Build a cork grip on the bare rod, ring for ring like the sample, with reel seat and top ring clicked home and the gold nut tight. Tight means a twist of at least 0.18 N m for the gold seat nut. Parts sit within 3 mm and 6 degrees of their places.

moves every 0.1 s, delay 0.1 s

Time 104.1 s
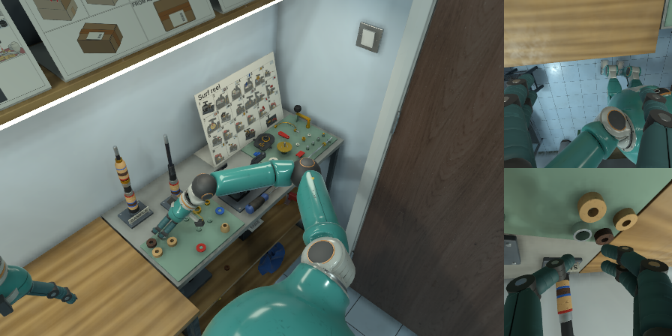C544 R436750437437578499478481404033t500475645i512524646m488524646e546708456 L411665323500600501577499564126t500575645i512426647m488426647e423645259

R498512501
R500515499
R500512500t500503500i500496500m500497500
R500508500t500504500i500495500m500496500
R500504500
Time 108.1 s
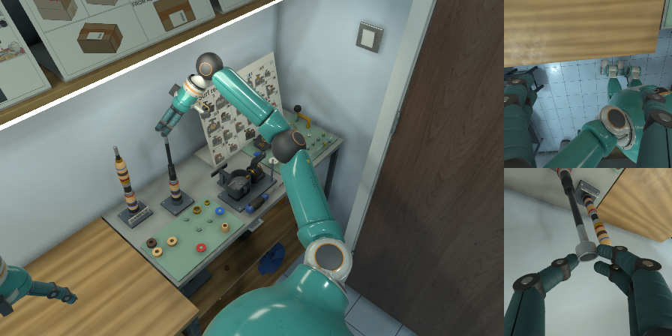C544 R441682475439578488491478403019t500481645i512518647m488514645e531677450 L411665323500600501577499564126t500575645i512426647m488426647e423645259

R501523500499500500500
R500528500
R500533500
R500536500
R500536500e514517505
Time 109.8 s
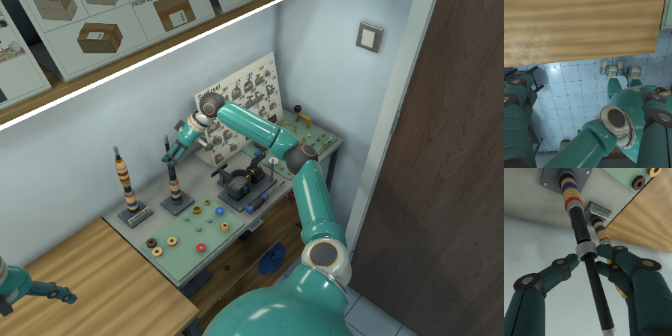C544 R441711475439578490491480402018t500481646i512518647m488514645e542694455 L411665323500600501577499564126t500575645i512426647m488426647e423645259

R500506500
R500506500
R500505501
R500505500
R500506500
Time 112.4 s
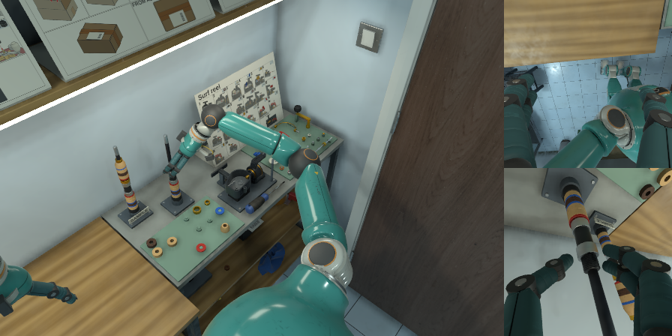C544 R442721475439578490491480402036t500473646i512526646m488526647e544699456 L411665323500600501577499564126t500575645i512426647m488426647e423645259

R524500501
R530503500t500502499m500499500e531499499
R525515495501500500500i500499500e531502498
R517529489501501500500t500501500e529508497
R512541485501502501500e525512497
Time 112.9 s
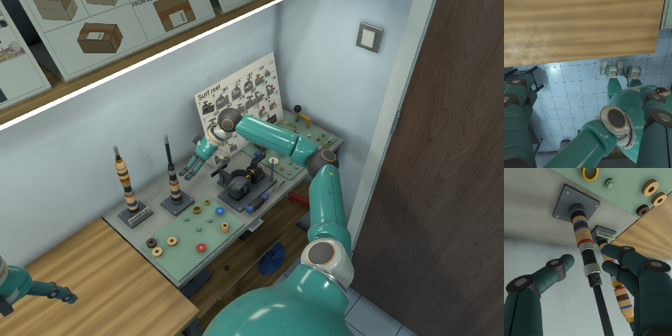C544 R454726474439578491490481402034t500474645i512526646m488525647e557699456 L411665323500600501577499564126t500575645i512426647m488426647e423645259

R509545482501502501500e524513496
R508542483
R507534486501501500500
R505524490
R503515493500501500500
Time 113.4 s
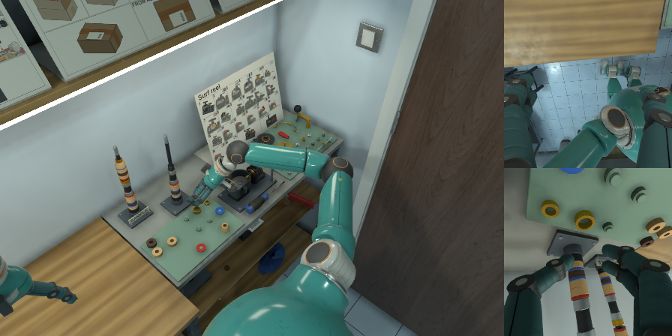C544 R459747465438578494488483402034t500474646i512525646m488525646e569705454 L411665323500600501577499564126t500575645i512426647m488426647e423645259

R501507497
hold
hold
R500500500
R500503500
R500507500
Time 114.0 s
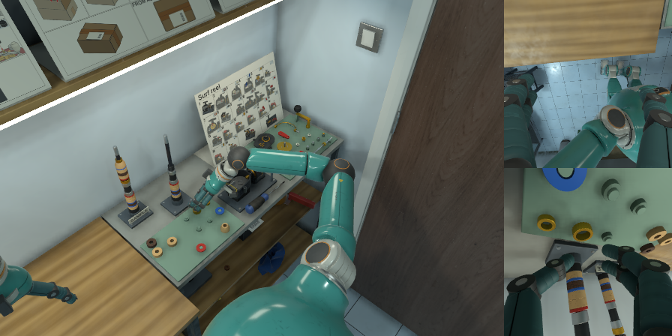C544 R460750464437578495487482402034t500474646i512525646m488525646e570707454 L411665323500600501577499564126t500575645i512426647m488426647e423645259

R499511500
R499514501
R500514500
R501511500t500505500i500497500m500496500
R500507500i500496500m500495500
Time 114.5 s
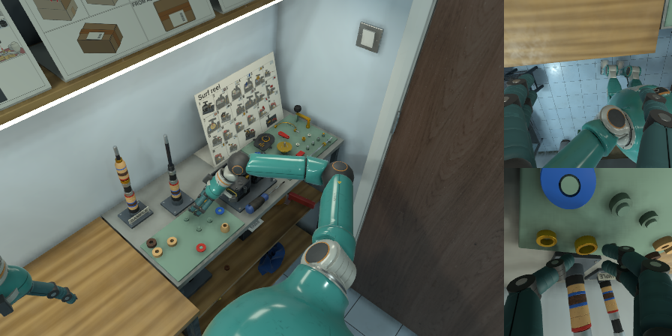C544 R459756464437578494487482402034t500474646i512525646m488525646e570709454 L411665323500600501577499564126t500575645i512426647m488426647e423645259

R500504500t500506500i500496500
R500502500t500505500i500496500m500495500
Ri500496500m500496500
Rt500501499i500500501m500499500
Rt500505498i500497499m500498499
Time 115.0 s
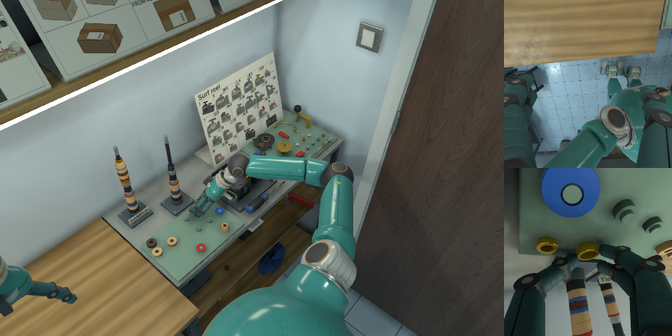C544 R459758464437578495487483402022t500480646i512521647m488518647e570710454 L411665323500600501577499564126t500575645i512426647m488426647e423645259

Rt500509497i500494498m500496498
R500495500t500511497i500491497m500494498
R500488500t500509497
R500477500t500509497i500488496m500496499
R499467501i500487496m500497499e499484501
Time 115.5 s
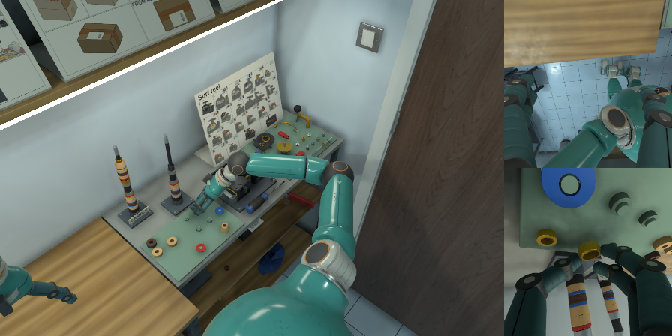C544 R459754464437578494487482402017t500484645i512522647m488513645e570709454 L411665323500600501577499564126t500575645i512426647m488426647e423645259

R498456504500499500500e497481501
R497450506e492483502
R496447506500499500500e490482502
R496446506500499500500
R496444507500499500500
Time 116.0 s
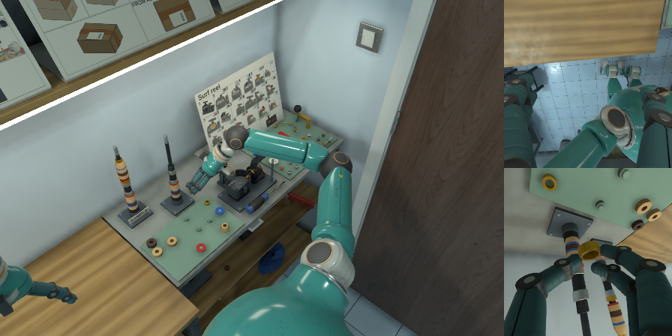C544 R458728467437578494488483402016t500484645i512522647m488511644e567700454 L411665323500600501577499564126t500575645i512426647m488426647e423645259

R497447506500499500500
R497446506500499500500
R496446507500499500500e479478500 Le501500500
R496445507500499500500e477475498
R496447506500499500500e474475497
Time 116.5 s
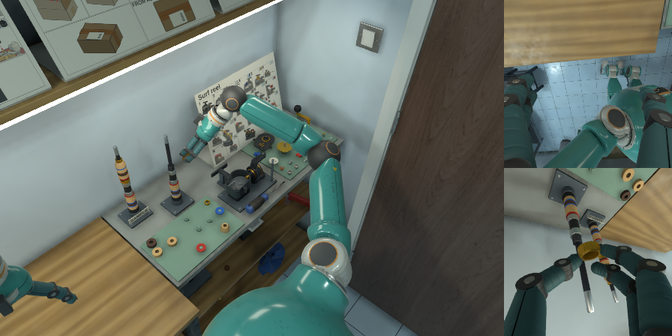C544 R456698470437578492490483402016t500484645i512522647m488511644e557690455 L411665323500600501577499564126t500575645i512426647m488426647e423645259

R490455506e470478496
R483465507500500500500e467480494
R476479507e465483494
R472491506e468489493
R475498505
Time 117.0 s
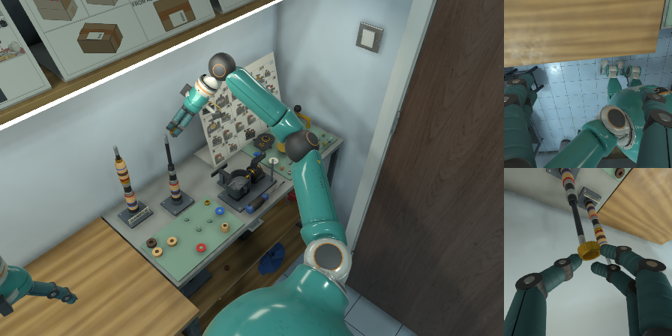C544 R447679474438578491491482402016t500484645i512522647m488511644e540678452 L411665323500600501577499564126t500575645i512426647m488426647e423645259

R483501504
R492501502
hold
hold
hold
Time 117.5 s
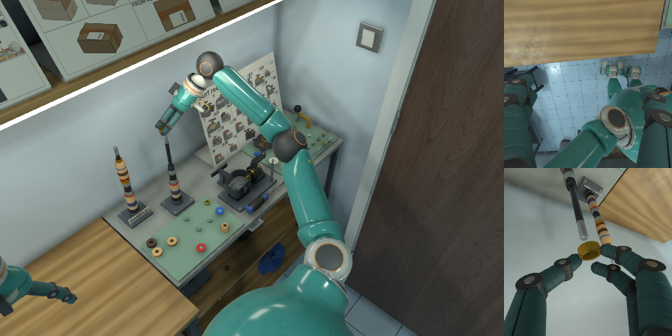C544 R441679475438578492491482402016t500484645i512522647m488511644e531676450 L411665323500600501577499564126t500575645i512426647m488426647e423645259

R500505502497500500500
R500510503495500499500
R500514502496500499500t500507497i500486495
R500517501
R500523501
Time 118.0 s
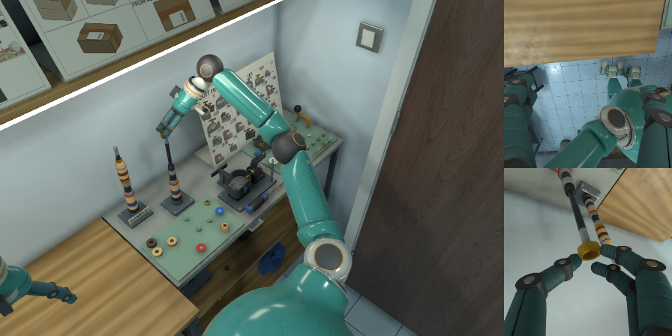C544 R441684476438578488491477403016t500484645i512522647m488511644e531678450 L411665323500600501577499564126t500575645i512426647m488426647e423645259

R500528500
R500533500
R500537500
R501537500e513516506
R501532500
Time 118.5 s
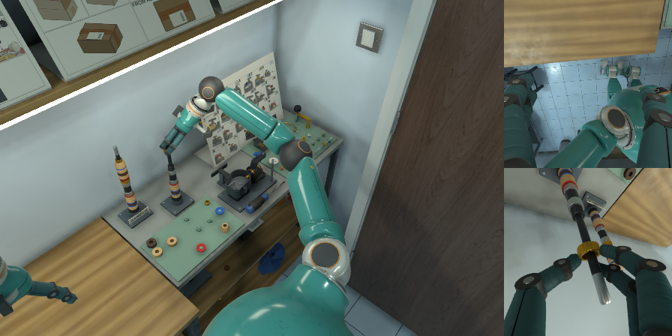C544 R441701476438578488491477403016t500483645i512522646m488511644e537689454 L411665323500600501577499564126t500575645i512426647m488426647e423645259

R501524500
R500516500
R500508500
hold
hold
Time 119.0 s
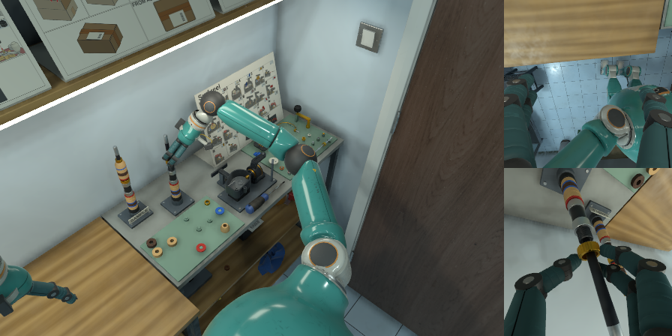C544 R441711476438578488491477403016t500483645i512522646m488511644e541694455 L411665323500600501577499564126t500575645i512426647m488426647e423645259

R500500500
R500501500
R500503500
R500504500
R500505500
R500505500
R500505500
